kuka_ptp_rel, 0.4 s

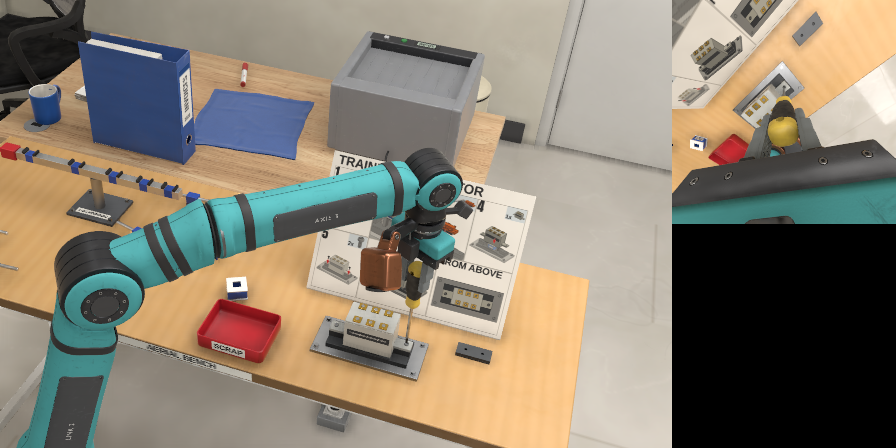R joints 45 11 76 0 93 157, 558 -500 215, 0 0 -100, -38 -92 0, 31. Camera -531 -771 1230, 72 29 -63, 41 -91 6

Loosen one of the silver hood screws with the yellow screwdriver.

PTP_REL {A1 0.12, A2 0.05, A3 0.08, A4 -0.07, A5 -0.03, A6 -33.38}
GRIP(21.6)
